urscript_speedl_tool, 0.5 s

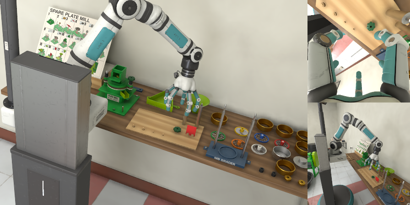R 244 939 1477, -7 97 -21, 84 -6 -54, 126, tips 0 -72 147, 67 -22 147, 42 57 147, -42 57 147, -67 -22 147. Base. Camera 1119, 7 53 84, 99 -13 0

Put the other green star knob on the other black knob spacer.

speedl(in_tool([0.025, -0.005, 0.004, 0.01, 0.06, -0.04]), a=5)
rq_move(110)
set_thumb([0.000, 0.025, 0.000])
set_index([-0.033, 0.012, 0.000])
set_middle([-0.021, -0.029, 0.000])
set_ring([0.020, -0.029, 0.000])
set_little([0.033, 0.012, 0.000])
set_base([0.000, 0.000, 0.000])
